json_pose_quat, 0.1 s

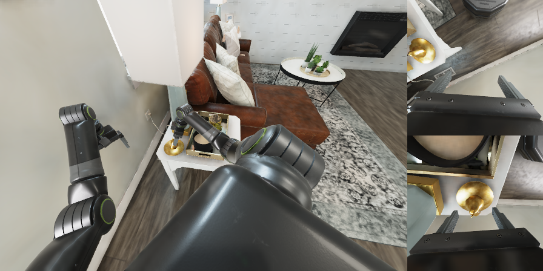R 568 -342 735, 26 22 -94, -64 77 0, 80. L 597 -47 871, 0 0 -100, 0 100 0, 110. Camera 107 -61 1354, 43 -49 -76, -75 -66 0
{"right": {"position": [0.568, -0.342, 0.735], "rotation": [0.162, -0.336, 0.926, 0.059], "gripper": 0.080}, "left": {"position": [0.597, -0.047, 0.871], "rotation": [0.001, 0.000, -1.000, -0.001], "gripper": 0.110}}

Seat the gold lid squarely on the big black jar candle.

{"right": {"position": [0.570, -0.340, 0.727]}, "left": {"rotation": [0.001, 0.000, -1.000, 0.000]}}
